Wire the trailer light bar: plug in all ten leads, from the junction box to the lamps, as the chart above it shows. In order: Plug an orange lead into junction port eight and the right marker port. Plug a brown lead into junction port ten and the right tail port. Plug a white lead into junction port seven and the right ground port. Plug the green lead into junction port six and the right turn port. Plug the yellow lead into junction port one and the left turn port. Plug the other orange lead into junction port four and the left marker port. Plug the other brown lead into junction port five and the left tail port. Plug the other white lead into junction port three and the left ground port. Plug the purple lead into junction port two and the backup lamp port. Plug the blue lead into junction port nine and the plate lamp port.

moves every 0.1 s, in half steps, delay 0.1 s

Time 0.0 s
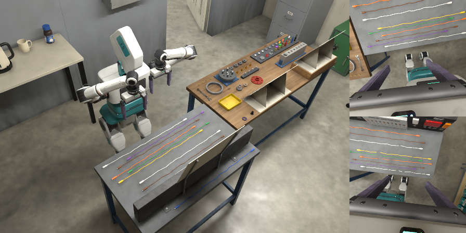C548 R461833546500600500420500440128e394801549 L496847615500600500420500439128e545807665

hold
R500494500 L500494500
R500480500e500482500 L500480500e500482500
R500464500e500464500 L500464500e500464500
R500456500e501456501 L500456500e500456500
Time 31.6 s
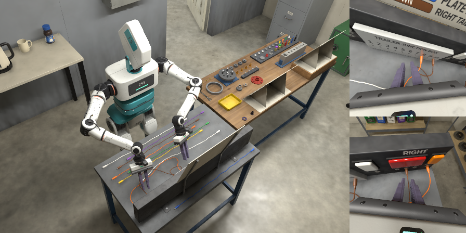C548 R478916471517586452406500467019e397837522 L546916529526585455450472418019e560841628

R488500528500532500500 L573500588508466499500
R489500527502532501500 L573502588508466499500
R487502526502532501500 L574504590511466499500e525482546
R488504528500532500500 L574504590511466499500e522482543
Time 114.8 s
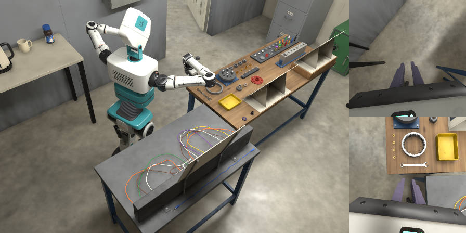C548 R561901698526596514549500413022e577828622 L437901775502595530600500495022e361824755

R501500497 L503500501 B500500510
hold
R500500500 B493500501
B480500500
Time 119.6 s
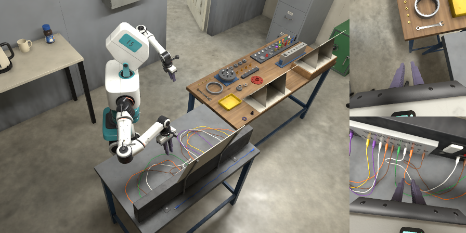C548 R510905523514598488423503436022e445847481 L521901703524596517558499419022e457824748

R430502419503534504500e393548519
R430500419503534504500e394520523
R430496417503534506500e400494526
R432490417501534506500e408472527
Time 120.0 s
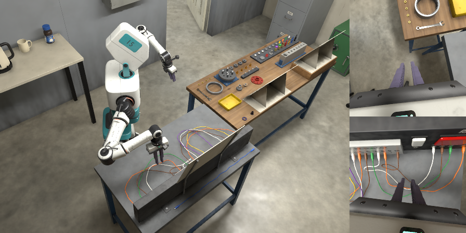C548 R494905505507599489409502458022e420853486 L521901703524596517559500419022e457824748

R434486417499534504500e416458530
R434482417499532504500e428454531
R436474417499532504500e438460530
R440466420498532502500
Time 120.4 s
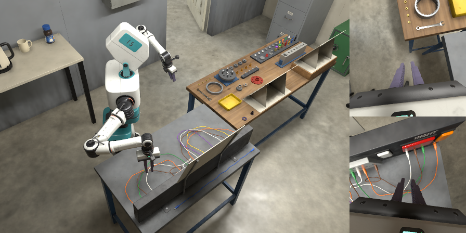C548 R479901486502599489402500482022e404845493 L521901703524596517559500419022e458824748

R446458419496530501500
R456454420496532501500e482474512 Le500502500
R476456420496534499500e502458500
R494462423496536499500e522464487
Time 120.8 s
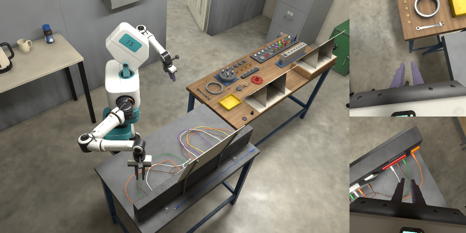C548 R470891468499599487400500507022e400838496 L521901703524596517559500419022e457824748

R513470425498536500500e539472475
R527478429500536500500e552464470
R539486432500536500500e560468469
R548490438498536500500e571486467
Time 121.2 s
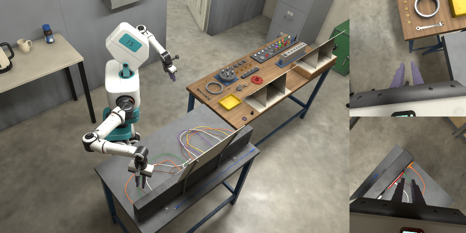C548 R475885452495599488406500535022e411832490 L521901703524596517559500419022e458824748

R556494439498536498500
R560496439500536498500
R566498442500536498500
R570502444500534498500
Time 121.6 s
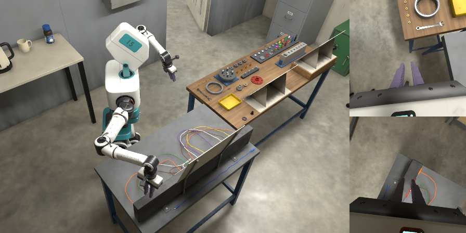C548 R488884439493599491420500560022e430832483 L521901703524595517558500419022e457824748

R567504450500532498500
R560504455500528498500
R551504464498522498500
R541504475498516498500
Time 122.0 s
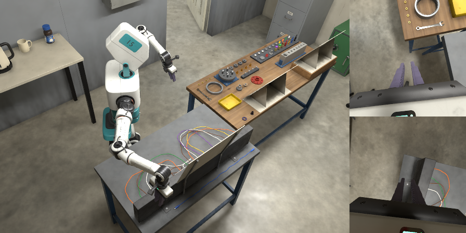C548 R501885430493600495434499576022e451836481 L521901703524595517559500419022e457824748

R524502487498508500500
R509500495
R500498498498500500500
R500498498
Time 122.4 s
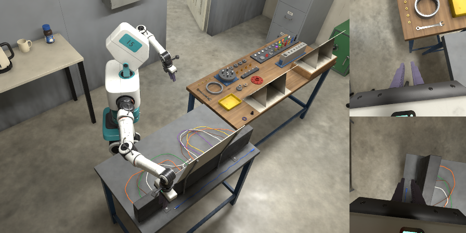C548 R504885428493600495437500578022e456838482 L521901703524596517559500419022e458824748

hold
hold
hold
hold
R513508512507502495500
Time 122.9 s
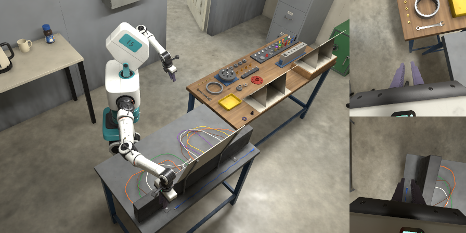C548 R504885428493600495437500578022e456838482 L521901703524596517559500419022e458824748

R529516524515502490500
R540528533522502487500
R547542540524502483497
R547560540524504483500
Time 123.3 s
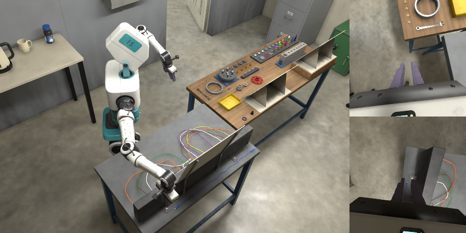C548 R511890434501600507438495579022e460839482 L521901703524596517559500419022e458824748

R545574540524504483497
R536586533520502484500
R526590521516502488500
R514582514509502493500
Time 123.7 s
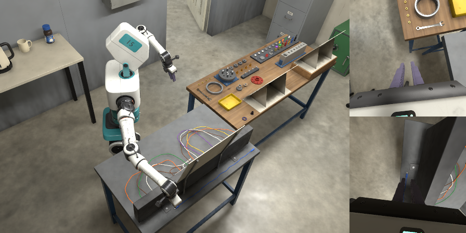C548 R520907442513596524439489579019e463843483 L521901703524596517558500419022e457824748

R509574509504500497500
R503560504
R500546500500500498500
R498526500
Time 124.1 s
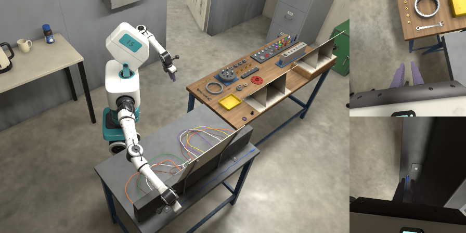C548 R522923444515595527439487578019e465847484 L521901703524596517559500419022e457824748

hold
hold
hold
R511510511
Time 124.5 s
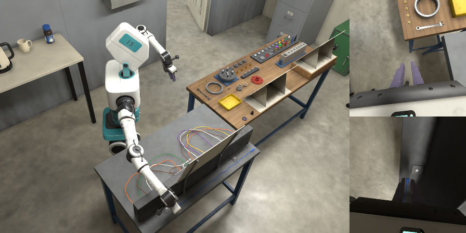C548 R521925444516595527439488578019e465847484 L521901703524596517559500419022e458824748

R523522525500498500500
R525536527
R519542523
R512538514
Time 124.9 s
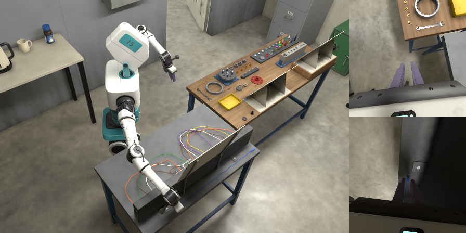C548 R526932449515595527438488578019e466849484 L521901703524596517559500419022e458824748

R505528505
R502516502
hold
hold
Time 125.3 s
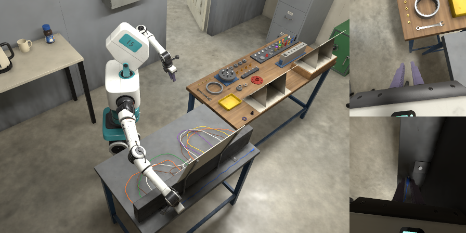C548 R527936450516595527438488578019e467851485 L521901703524596517559500419022e458824748

R500498500500500500481
hold
R500500500
hold
hold
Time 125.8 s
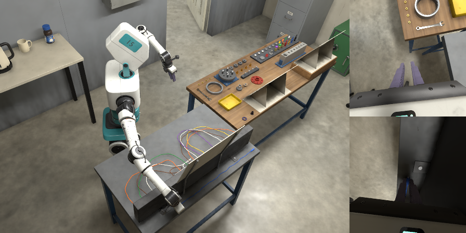C548 R527936450516595527438488578010e467851485 L521901703524596517559500419022e458824748

hold
R494480483492494503500
R487458462485490506500
R480440449479486507500
R479430441475484509500
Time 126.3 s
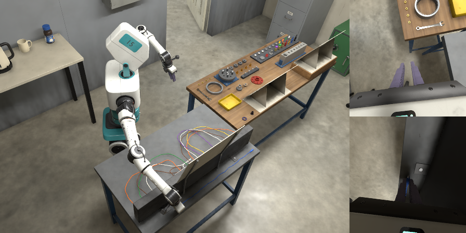C548 R525930444512597521435492575010e466848484 L521901703524595517559500419022e458824748

R476420434470484510500
R478418435470482510500
R478414435471482508500
R482414437471484506500
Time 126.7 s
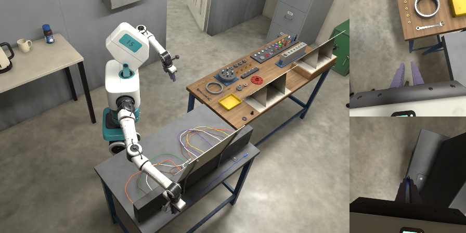C548 R520912430504600500425503566010e464843483 L521901703524595517559500419022e458824748

R483410439471484506500
R485408444471484506500
R488406448471486504500
R492404451473488503500
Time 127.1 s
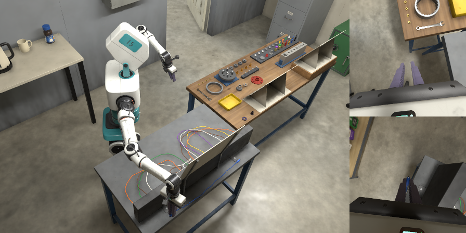C548 R516891417501598479418513555010e462840483 L521901703524595517559500419022e458824748

R495402457476490501500
R502400466476490497500
R509396477479492493500
R512394485481494492500
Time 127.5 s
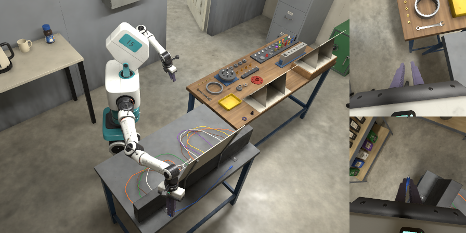C548 R515869409505592462414523546010e465838484 L521901703524595517559500419022e458824748

R515394494479494487500e503484504
R516392498478490483500
R512392502478486481500
R514394504476484481500
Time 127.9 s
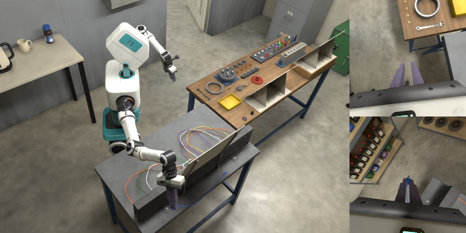C548 R518845407518584449415539535010e465835484 L521901703524595517559500419022e458824748

R513400506476484481500
R511406509476482479500
R507410511476482479500
R507414511476482479500
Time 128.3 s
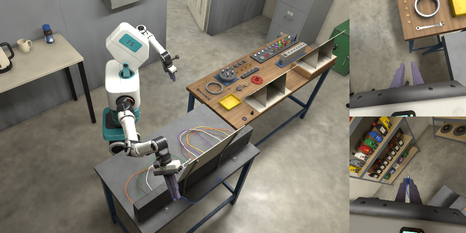C548 R520823409537570439419557516010e462835483 L521901703524596517559500419022e458824748

R507420511476480479500
R506422513476480481500
R504422515476480481500
R504420515476482479500
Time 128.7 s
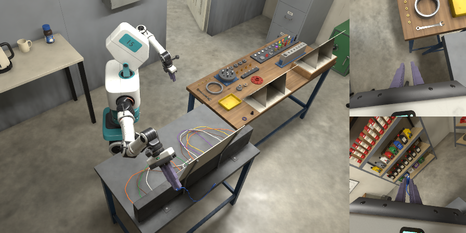C548 R521805412555551435428569493010e458836482 L521901703524596517559500419022e458824748

R502414514475482477500
R502410514475484477500
R500410514478486479500
R500414514480490481500
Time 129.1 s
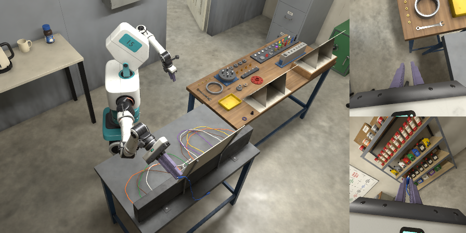C548 R521786415571529435443577471010e458836482 L521901703524595517559500419022e458824748

R499430510482494484500
R497444506486496486500
R499460506491496491500
R501470504495498493500
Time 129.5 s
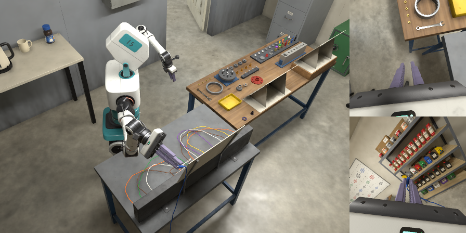C548 R521771417577513437453579459010e462833483 L521901703524595517559500419022e458824748

R500480502497498496500
R500486502497498496500e496498499
R498488502497500496500e492498497
R498486502e500500502
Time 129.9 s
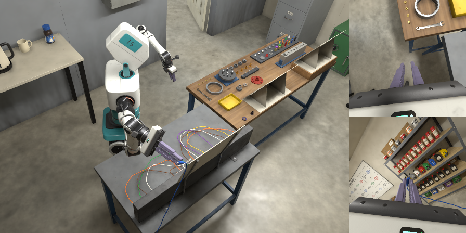C548 R521767418578508438457579457010e462833483 L521901703524595517559500419022e458824748

R502486502498498498500
R502488502496498498500
R500488502496500498500
R498488502499500496500
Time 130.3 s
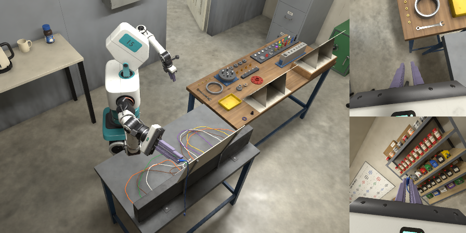C548 R521764418578506438458579455010e463832483 L521901703524596517559500419022e458824748

R498486502499500496500
R500486502496500498500
R500488502496500498500
R500488502
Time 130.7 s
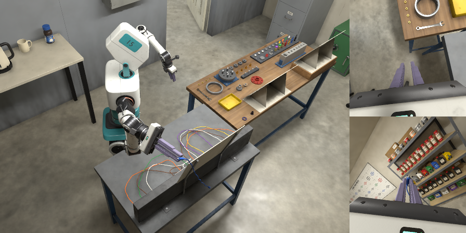C548 R521762419579503438460579453010e464831484 L521901703524596517559500419022e458824748

R500486502498498498500
R500482502497498496500
R498466504493500491500
R497446506489498489500
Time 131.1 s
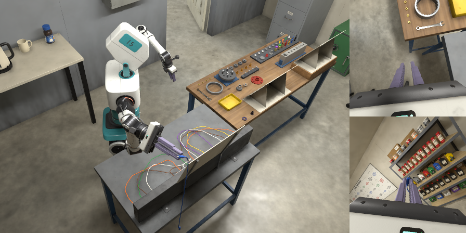C548 R520758419579499439463579451010e465829484 L521901703524595517559500419022e458824748

R495420509486498484500
R492398513483498478500
R492388513481500475500
R490388513483502476500
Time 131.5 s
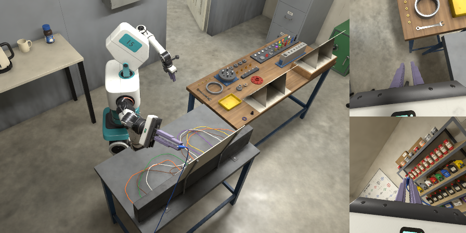C548 R519739422579482442475577441010e472820489 L521901703524595517559500419022e458824748

R491390511483502476500e504450519
R491396511485502476500e492454515
R489410509487502478500e494458515
R491428507490504483500
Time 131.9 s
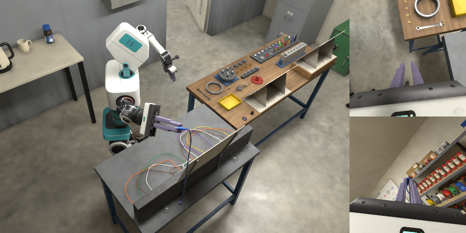C548 R517715424574462444487573433010e472808493 L521901703524595517559500419022e458824748

R496458503
R500486500498502498500
R500500498498500500500
hold
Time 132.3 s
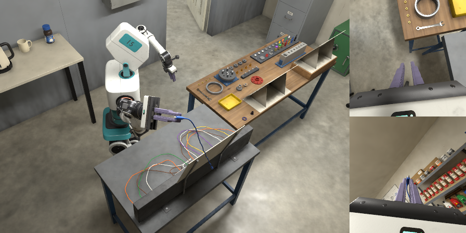C548 R516707425571456445490571430010e472805495 L521901703524596517559500419022e458824748

hold
hold
hold
hold
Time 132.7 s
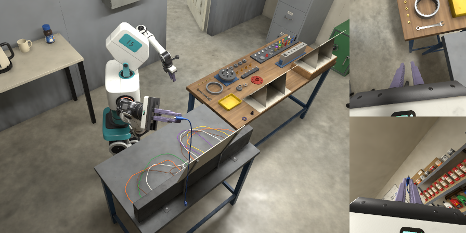C548 R516708425571455445490571430010e472805495 L521901703524596517559500419022e458824748

hold
hold
R497498506498500498500
R492496513
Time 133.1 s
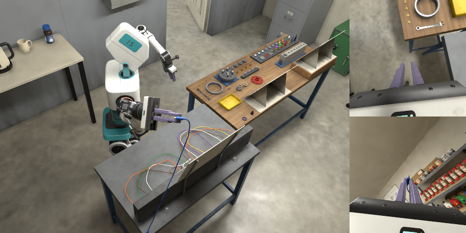C548 R516708425571455445490571430010e472806495 L521901703524596517559500419022e458824748

R488496517496498498500
R483496520494498497500
R481494526495498495500
R480492532493498495500
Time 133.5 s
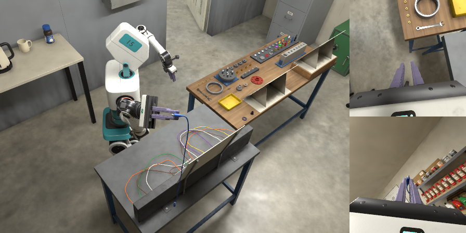C548 R513707429570452447493569428010e472809493 L521901703524596517559500419022e458824748

R477492539491498495500
R476492545491496495500
R475490551491496495500
R477490558491494495500
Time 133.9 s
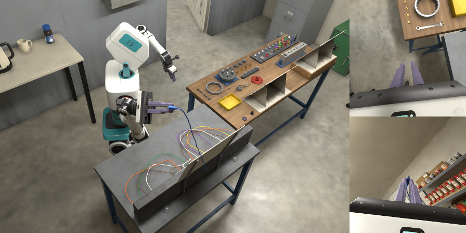C548 R508705438569446452497564423010e471814491 L521901703524596517559500419022e458824748

R482492566491492495500
R485492575489492495500
R492496582488490497500
R501496587490488497500
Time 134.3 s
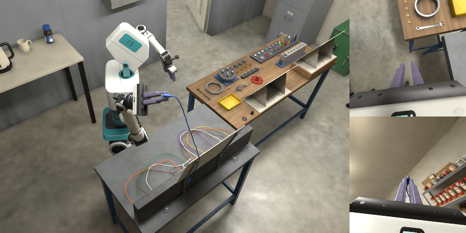C548 R504703453569440460503558419010e471818489 L521901703524596517559500419022e458824748

R513500592492484499500
R526504598492482503500
R538506598493482507500
R550510597495480509500
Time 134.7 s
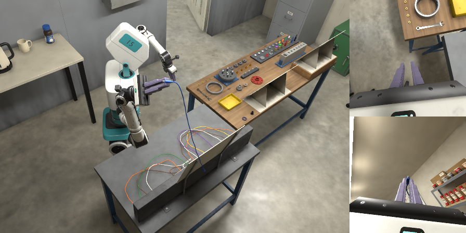C548 R508704474573438471513553416010e472819489 L521901703524595517559500419022e458824748

R557514594497480510500
R559516590499480510500
R557516592499482510500
R557520592497484512500
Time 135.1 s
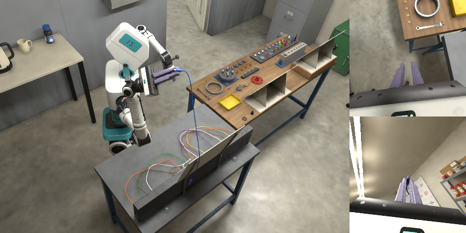C548 R520707495581443484521553418010e477818491 L521901703524595517559500419022e458824748

R555522592497484512500
R551522593497484512500
R549524593497486510500
R546526595495488509500
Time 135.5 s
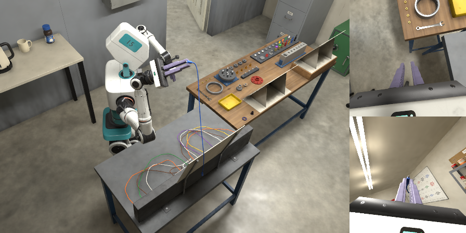C548 R531712516586450495526553419010e483816495 L521901703524595517559500419022e458824748

R545528594495490511500
R543528594495490511500
R540530596495492509500
R539532594493494509500
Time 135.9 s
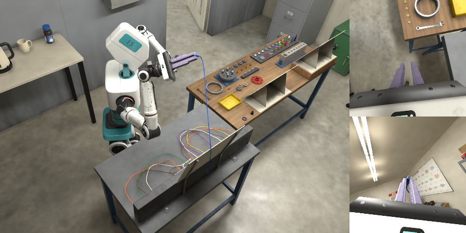C548 R541718537590457503528552420010e489813501 L521901703524595517559500419022e458824748

R536534595493494511500
R532534595493494511500
R530538595493494511500
R528542594493494511500
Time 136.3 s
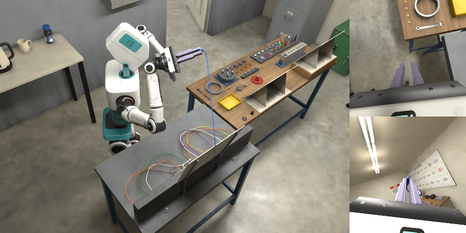C548 R549726558593465509527550418010e496810509 L521901703524595517559500419022e458824748

R526544594493492511500
R524546594491492511500
R521546591490492513500
R519548589492492513500
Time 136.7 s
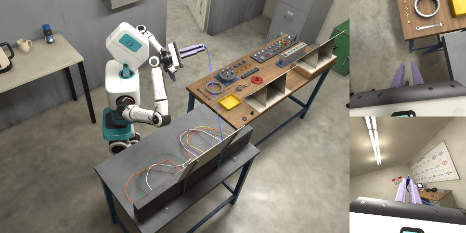C548 R555736579595474516527547416010e502807518 L521901703524595517559500419022e458824748

R516548583492490513500
R514548578493490511500
R511544572493492511500
R508542567493492511500
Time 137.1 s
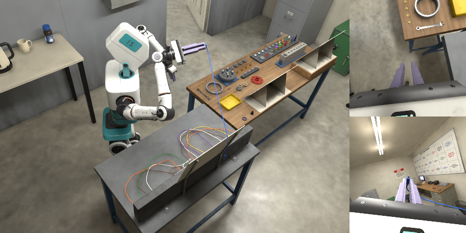C548 R558747597596484524529545415010e506806526 L521901703524595517559500419022e458824748

R506540561495492511500
R505538555495494509500
R506534549495494507500
R504530545495494507500
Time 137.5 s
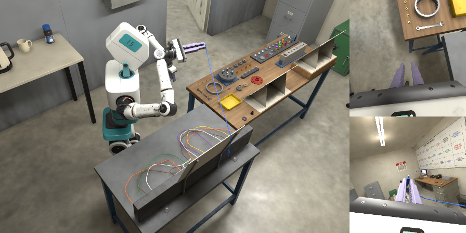C548 R559755610595492529529543415010e509805532 L521901703524595517559500419022e458824748

R503528539495494507500
R502524534495494505500
R500520528497496506500
R501518524498496504500
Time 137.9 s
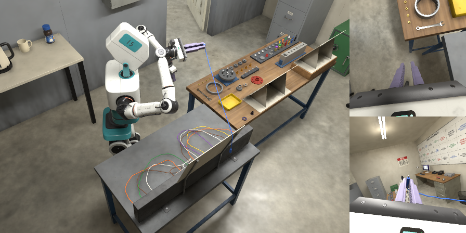C548 R560761619594498533531541414010e510805536 L521901703524595517559500419022e458824748

R500514518498498502500
R500510514500498502500
R499506508500498502500
hold
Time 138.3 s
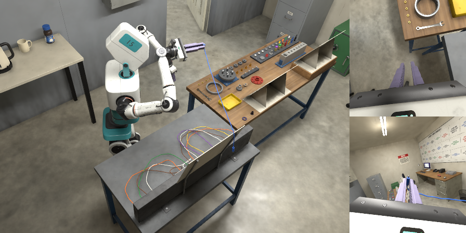C548 R560764622594501535531541414010e511805538 L521901703524596517559500419022e458824748

hold
hold
hold
hold
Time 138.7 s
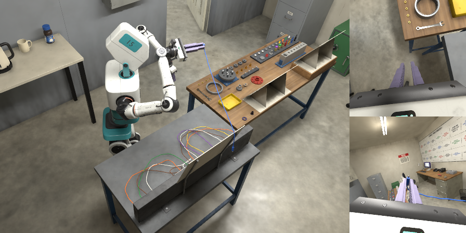C548 R560764622594501535531541414010e511805538 L521901703524596517559500419022e458824748

hold
R497524494497502506500
R492550485494504513500
R489572474491504521500
